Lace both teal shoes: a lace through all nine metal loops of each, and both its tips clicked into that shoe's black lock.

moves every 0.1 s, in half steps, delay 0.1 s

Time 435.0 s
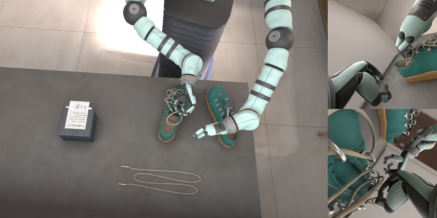C567 R527726342431529434568495427000t514532590i516543592m506537554e486693433 L545733322442580486573559534007t515475590i515446592m505464562e612676392

R498510502
R498510502
hold
hold
hold
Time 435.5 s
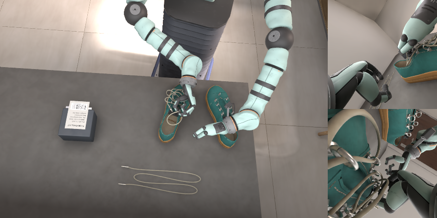C567 R527727342431529434568495427000t514531590i516543592m506538553e487694433 L545733322442580486573559534007t515475590i515446592m505464562e612676392

Rt503507497i502493495
Rt503508496i502492494
R500504502
hold
hold
R498504502
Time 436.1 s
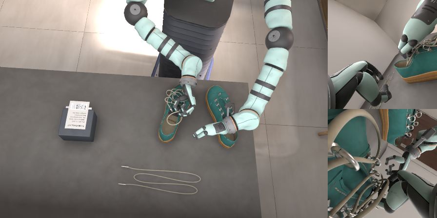C567 R527728342431529434568495427000t514531590i516543592m506538553e487694433 L545733322442580486573559534007t515475590i515446592m505464562e612676392

R500502502
hold
R500502502
hold
hold
R500498502
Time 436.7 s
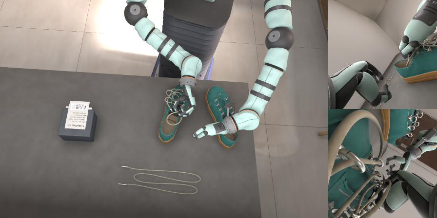C567 R527728342431529434568495427000t514531590i516543592m506538553e487694433 L545733322442580486573559534007t515475590i515446592m505464562e612676392

hold
hold
hold
R500496502
L499496504
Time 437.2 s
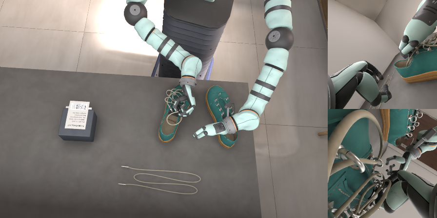C567 R527728342431529434568496427000t514531590i516543592m506538553e487694433 L545733322442580486573559534007t515475590i515446592m505464562e612676392

hold
hold
hold
hold
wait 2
Rt502507498i501493496
